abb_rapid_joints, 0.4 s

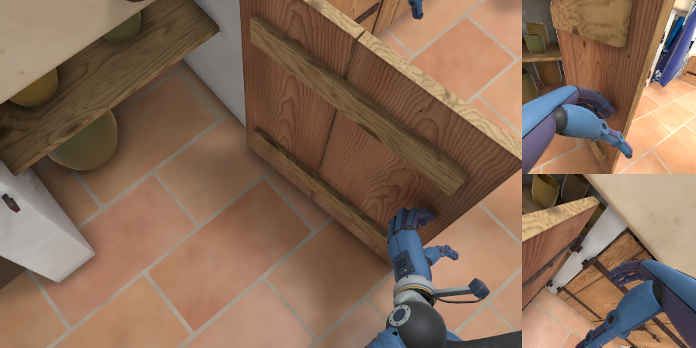R joints 43 55 -36 116 40 -77 43, 708 -349 695, 0 0 -100, 100 0 0, 116, tips 15 -27 139, 23 111 142, 6 111 142, -11 111 137. L joints 26 25 -78 115 -11 -43 101, 364 -214 445, -12 -73 -67, -99 16 0, 61, tips 15 -4 144, 23 -79 142, 6 -81 142, -10 -83 137. Torso joints 221. Camera 393 182 1427, 26 -22 -94, -65 -76 0
T_ROB_R: MoveAbsJ [43.3,54.9,-36.3,116.4,39.7,-77.4,43.3], vmax, fine, tool0;
T_ROB_R: g_MoveTo 116.2;
T_ROB_R: Set_thumb [15.0,-27.0,138.7];
T_ROB_R: Set_index [23.0,110.7,142.2];
T_ROB_R: Set_middle [6.1,111.0,142.1];
T_ROB_R: Set_ring [-10.5,111.5,137.5];
T_ROB_L: MoveAbsJ [26.0,25.4,-77.9,114.7,-11.0,-42.7,100.8], vmax, fine, tool0;
T_ROB_L: g_MoveTo 61.1;
T_ROB_L: Set_thumb [14.9,-3.8,144.0];
T_ROB_L: Set_index [22.8,-79.1,141.9];
T_ROB_L: Set_middle [5.6,-80.6,141.9];
T_ROB_L: Set_ring [-10.2,-83.1,137.4];
Set_torso [220.6];

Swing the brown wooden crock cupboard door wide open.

T_ROB_L: MoveAbsJ [26.4,24.7,-78.1,114.2,-10.4,-42.7,100.2], vmax, fine, tool0;
T_ROB_L: g_MoveTo 66.1;
T_ROB_L: Set_thumb [14.9,-1.1,142.7];
T_ROB_L: Set_index [22.6,-81.6,141.6];
T_ROB_L: Set_middle [5.6,-81.9,141.9];
